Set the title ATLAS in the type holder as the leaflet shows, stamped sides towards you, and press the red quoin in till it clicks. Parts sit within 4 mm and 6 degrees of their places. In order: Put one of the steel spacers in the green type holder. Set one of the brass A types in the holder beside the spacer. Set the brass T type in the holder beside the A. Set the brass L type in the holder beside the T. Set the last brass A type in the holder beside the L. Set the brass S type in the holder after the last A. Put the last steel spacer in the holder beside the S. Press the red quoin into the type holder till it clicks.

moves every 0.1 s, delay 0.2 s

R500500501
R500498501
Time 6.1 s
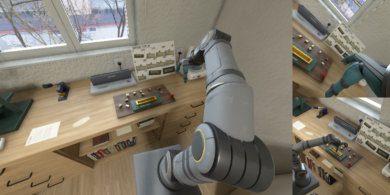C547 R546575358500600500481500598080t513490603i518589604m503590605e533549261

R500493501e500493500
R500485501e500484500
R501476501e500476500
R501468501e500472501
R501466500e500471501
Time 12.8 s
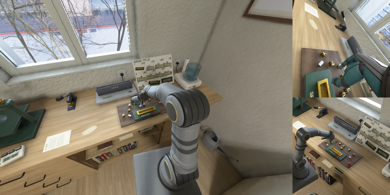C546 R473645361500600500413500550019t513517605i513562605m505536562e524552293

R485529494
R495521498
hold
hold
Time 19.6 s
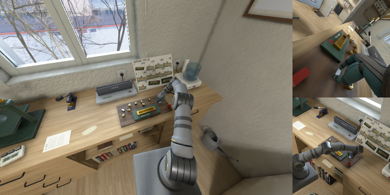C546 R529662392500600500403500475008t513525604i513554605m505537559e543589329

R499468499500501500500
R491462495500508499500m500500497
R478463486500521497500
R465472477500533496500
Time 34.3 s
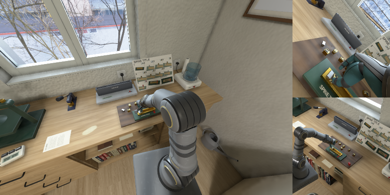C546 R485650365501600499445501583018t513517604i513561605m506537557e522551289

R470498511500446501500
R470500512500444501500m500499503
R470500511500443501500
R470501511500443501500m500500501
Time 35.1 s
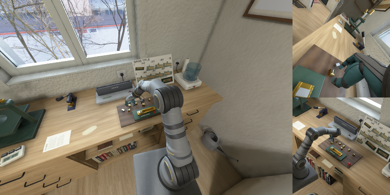C546 R466649371500600500402500481019t513517604i513562605m505536562e517568314

R491517503500482500500
R496514501
hold
R500504500
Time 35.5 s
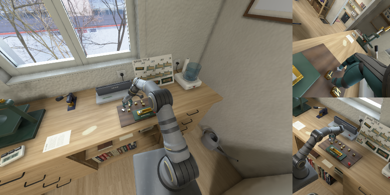C546 R462654372500600500411500455019t513517604i513562605m505536562e514578321

hold
hold
hold
hold
hold
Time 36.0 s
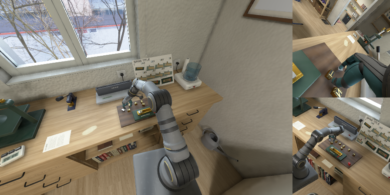C546 R462655372500600500411500455019t513517604i513562605m505536562e513578321

hold
R502505498
R503510496500501500500
R504516495
R503518496
R502515498
R501510499
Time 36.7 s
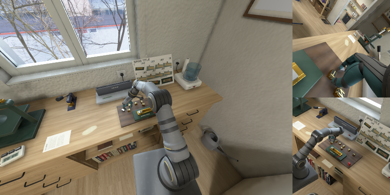C546 R463658371500600500410500456019t513517604i513562605m505536562e514578321

R501505499
hold
hold
hold
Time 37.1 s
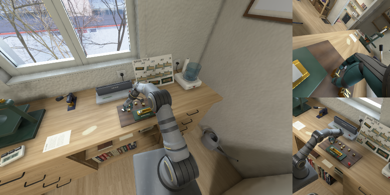C546 R463662371500600500410500456019t513517604i513562605m505536562e514579322

Rt500502500i500497500
Rt500505500i500494500
hold
Rt500504500i500494500
Rt499504500i500494500
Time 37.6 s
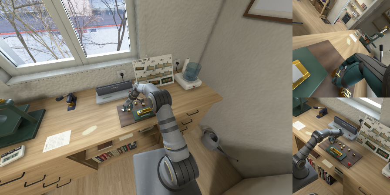C546 R463662371500600500410500456015t513520604i513558606m505536562e514579322

Ri500494500
Rt500499500i500498499
Rt501503499i501495498
Rt501508498i501491497m500500498
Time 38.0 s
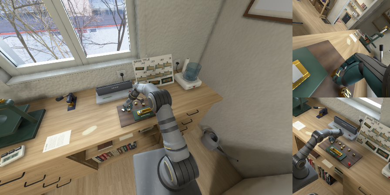C546 R463662371500600500410500456010t512522605i513554606m505536562e514579322

Rt501512497i501490497m500500497
hold
R500495500i502490497m500500497
R501488500
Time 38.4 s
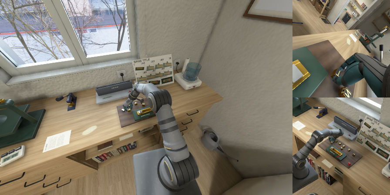C546 R463662371500600500410500456009t513522604i513552605m505537560e514579322

R501475500m500500497
R503465500500504500500i501490497
R511462499500516499500
R520467497501531497500m500500498
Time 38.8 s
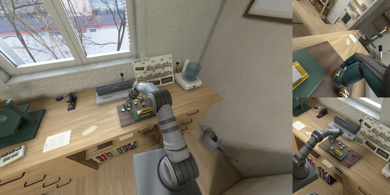C546 R463658371500600500410500456009t513523604i514552605m505537557e514577320

R529477496501543495500
R534487495500550494500
R536494494499553493500t501511497m500500498
R536498495499555493500
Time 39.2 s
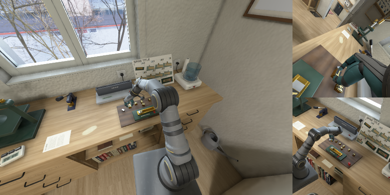C546 R469648370504600500401504486009t513523604i513552605m505537555e519564310

R536499495498555493500
R536499495497555494500m500501499
R537499496497555495500
R536500496496554495500
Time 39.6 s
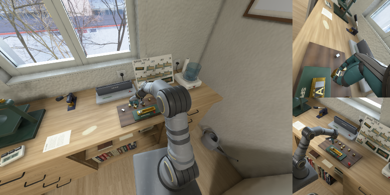C546 R480648368510599494411511544009t513523604i513553605m505537554e521555298

R531501497496548496500
R525502498495539497500e488497486
R517505499497526498500
R510506500498515498500
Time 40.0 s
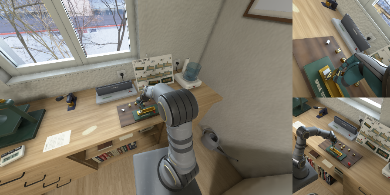C546 R492648366508598483453519586009t513523604i513553605m505538553e519553291

R505506500
hold
hold
hold
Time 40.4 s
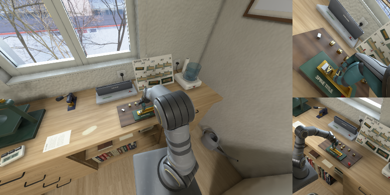C546 R494650366507598481464521591009t513523604i513553605m505538553e517553290

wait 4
R500504501
R500508502
R500511502
R500510501
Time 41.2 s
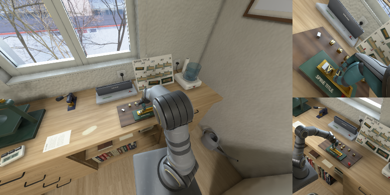C546 R494651366508598481465521591009t513523604i513553605m505538553e516553291

R500507501
R500505501
R500502502
R499501503501500501500
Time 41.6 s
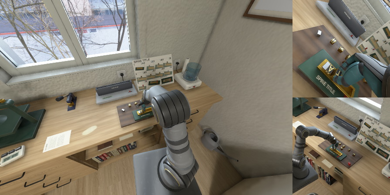C546 R494654367508598481465521591009t513523604i513553605m505538553e515554293

R499501502504500502500
R499501500507500503500
R500502498510500504500
R500503496512500505500
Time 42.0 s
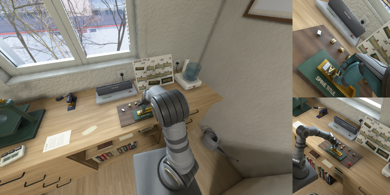C546 R493654367507598482464519592009t513523604i513552605m505538553e516554293

R500505496512500505500
R500505496511500504500
R500503497508500503500
R500502498
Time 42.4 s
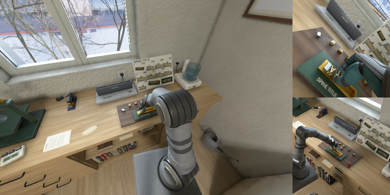C546 R493656366502600494464506593010t513522604i513552605m505538553e522552292

hold
hold
hold
hold
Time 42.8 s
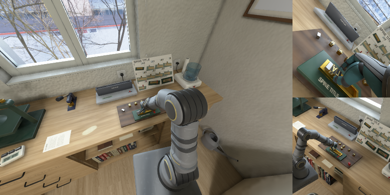C546 R493657366500600500464500593010t513522604i513552605m505538553e526552293

hold
Rt501506499i501495499
R500499500t501500500i500499500
R500498500t500499500i500501500
R501496501t500498500i500501500
R502487501500501500500t500498500i500502500
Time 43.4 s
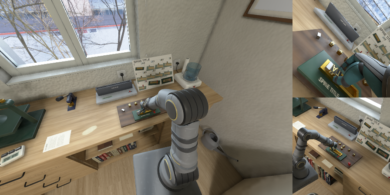C546 R493656366500600500464500593011t513521604i513553606m505538553e526552293

R504479504500504500500t500497500i500503500
R512477513500514500500t500495500i500507500m500499503
R521482524499524500500t500497500m500498504
R530488534500534500500t500499500m500498506
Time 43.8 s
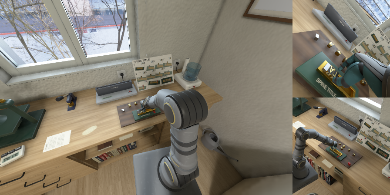C546 R494652366500600500467500595016t513518604i513557606m505538553e522551288

R537493541500541499500m500500505
R540495545501544498500m500501505
R541496547502546498500
R540497547502546498500m500500502
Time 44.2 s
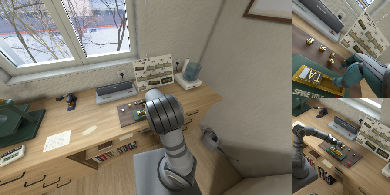C546 R504650377499600498506502600019t513517604i513561606m505536560e506556289

R540499546502546499500m500500501
R540500546501546499500
R540502545501546499500
R535508538500540499500
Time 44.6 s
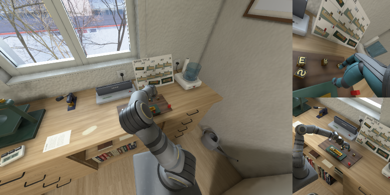C546 R516648392499600499553501585019t513517604i513561606m505536562e489573298

R528517529500531499500
R518520518500520500500
R510519509
R505513504
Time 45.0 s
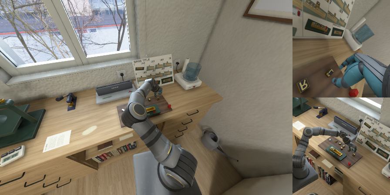C546 R526652402500600499581501559019t513517604i513561606m505536562e488589310

hold
R501503500
hold
hold
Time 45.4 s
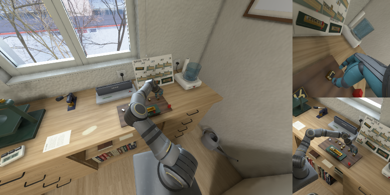C546 R527655403500600499583501556019t513517604i513561606m505536562e488592312

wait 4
R499504501500501500500
R498509502500502500500
R497515502
R498518502
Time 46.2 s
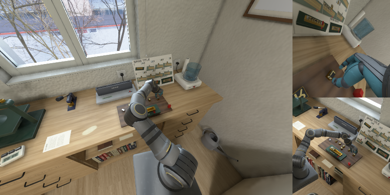C546 R526656403500600500583501555019t513517604i513561606m505536562e488592312

R499516502
R500511501
R501506501
hold
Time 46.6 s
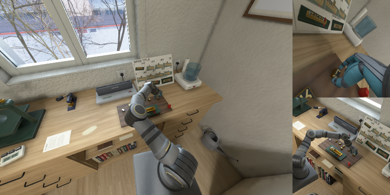C546 R526661404500600499584501554019t513517604i513561606m505536562e488595313

hold
hold
Rt500502500i500496500
Rt500505500i500494500
Ri500494500
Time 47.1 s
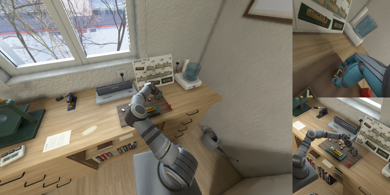C546 R526662404500600500584501554018t513517604i513561606m505536562e488596314

Rt500504500i500494499
Rt500503500i500494499
Rt500503500i500494500
Rt500501500i500498500
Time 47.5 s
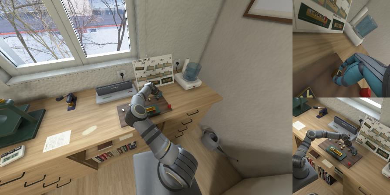C546 R526662404500600500584501554011t513522604i513555605m505536562e488596314

Rt500505499i501495499m500500499
Rt501510497i502491496m500500497
Ri502490496
R501499500t501512497i502489497m500500497
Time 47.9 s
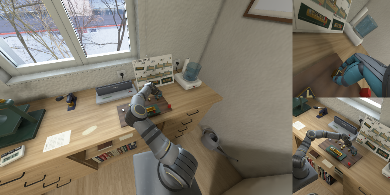C546 R526662404500600499584501554009t513523604i513553605m505537561e488596314

R501494500i501489497m500500497
R501488500
R500476499m500500497
R499466497500497500500
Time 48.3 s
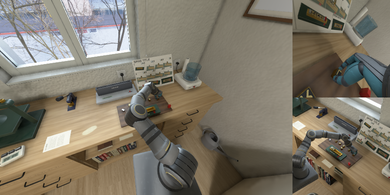C546 R526660404500600499584501554009t513523604i513553605m505537557e488595313

R492462489499487501500
R484466478498476503500m500500498
R476477468496465504500
R472488461495459504500
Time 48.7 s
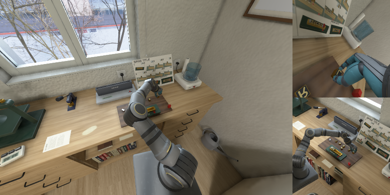C546 R525649400498600498575502566009t513523604i513553605m506537555e490586308

R470496459495456503500m500501498
R469499458494455503500
R468500458494454502500
R468499458493454502500
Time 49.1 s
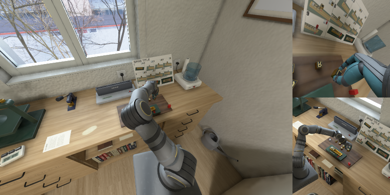C546 R513648387497600492537509593009t513523604i513553605m506538553e494568297

R468499459493454501500
R468499460493455500500
R472500465493460500500
R477501472494467499500
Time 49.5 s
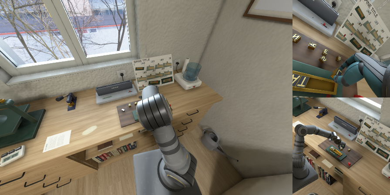C546 R504648376502599485494515599009t513523604i513553605m506538552e509556291

R485504481495478500500
R492506490497488500500
R497506496
hold
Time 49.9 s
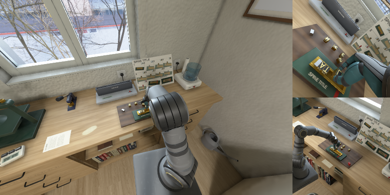C546 R498649368508598481466520592009t513523604i513553605m506538552e514553290

hold
R501500500
hold
hold
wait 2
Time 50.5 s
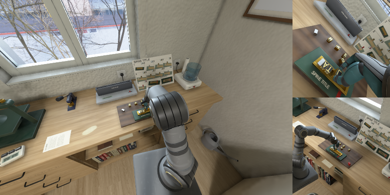C546 R498650368508598481465521591009t513523604i513553605m506538552e514554290

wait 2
Re505499502
Re511498503
Re516498504
Re517498504
Re516498504
R500503501
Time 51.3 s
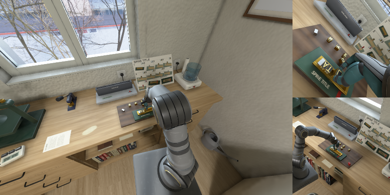C546 R498650368508598480465521591009t513523604i513553605m506538552e518553291

R500507502
R500510501e504503508
R500510501
R500508501
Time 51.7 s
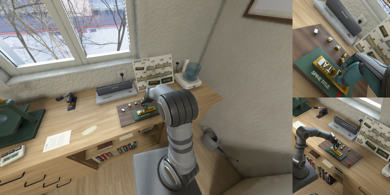C546 R498651368508598481465521591009t513523604i513553605m506538552e520553293

R500506501
R500503502
R499502503501499501500
R499501502503499502500
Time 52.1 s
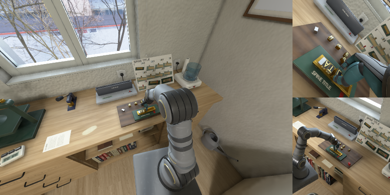C546 R498654368508598481465521591009t513523604i513553605m506538552e521554295

R499501500506500503500
R500502498509500504500
R500503497512500504500
R500504496512500504500
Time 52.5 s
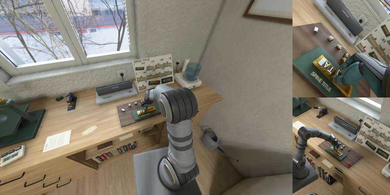C546 R498655368506599484464517592009t513523604i513553605m506538552e522553294

R500505496512500504500
R500504497509500503500
R500503498
hold
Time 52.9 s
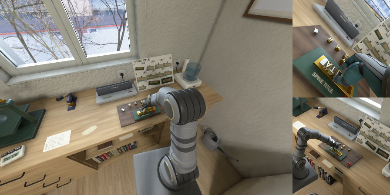C546 R497656368501600498464502593009t513523604i513552605m506538552e527552294

hold
hold
hold
Rt500510497i502491497
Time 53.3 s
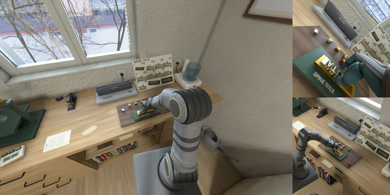C546 R497657367500600500464500593009t513523604i513552605m506538552e528552294

R501499500t500505499i501496499
Rt500499500i500501500
R500496500
R500488501500502500500t500498500i499501500
R498479502500504500500t500498500i500502500
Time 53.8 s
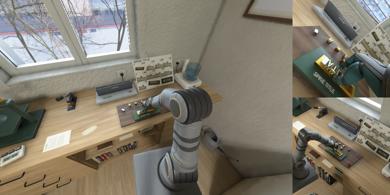C546 R497656367500600500463500593011t513522604i513554605m506538552e528552294

R496479504500509500500t500496500i500504500
R494484506500513500500t500495500i500507500m500499504
R492491509500516500500t500497500m500499505
R492494510500518500500m500500506e463506490
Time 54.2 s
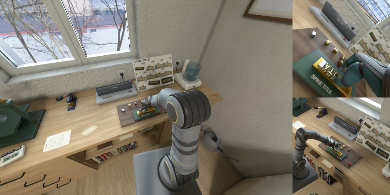C546 R496651367500600500469500595015t512519604i513557605m506538552e522551288

R491494511500518500500m500500505e463508491
R491494511501520500500m500500505e462510491
R487496515501529500500e445521489
R481498521501541499500
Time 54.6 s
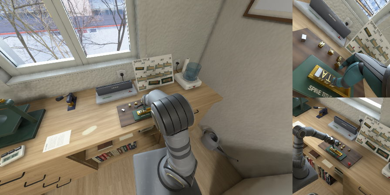C546 R494649370500600499487501599020t512517604i513562605m506537559e511553285

R475498527501551499500
R471497529502556499500
R469499529502558500500
R470502528501557500500
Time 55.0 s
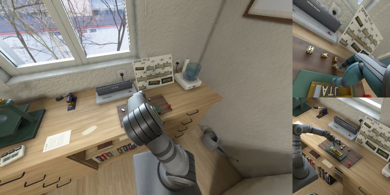C546 R488649377500600498530501596020t512517604i513562605m506537562e488567283

R474510524501549500500
R481517518500539500500
R489520510500525500500
R495518505
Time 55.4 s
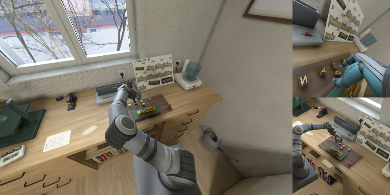C546 R479650386500600500581500559020t512517604i513562605m506537562e477588293

R499512502
hold
R501502500
hold
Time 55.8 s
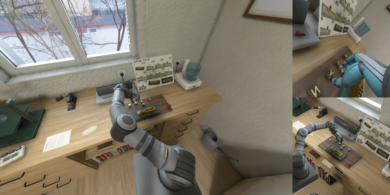C546 R477655387500600500587500550020t512517604i513562605m506537562e477593297

hold
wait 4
R500505503
R499510505
R498516506
